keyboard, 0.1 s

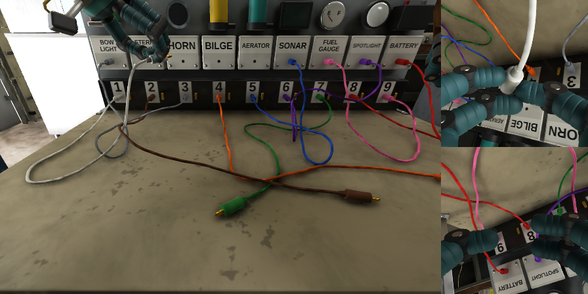R 344 61 310, 0 74 68, -93 -25 27, 25, tips 0 -21 129, 12 21 131, -12 21 131. L -106 31 382, 52 75 40, -77 21 60, 0, tips 0 9 130, 12 -14 132, -12 0 128. Base. Head 0 29. Camera 191, 0 48 88, 100 0 0

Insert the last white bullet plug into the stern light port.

R> x1 L> a9 r3 w7 q4
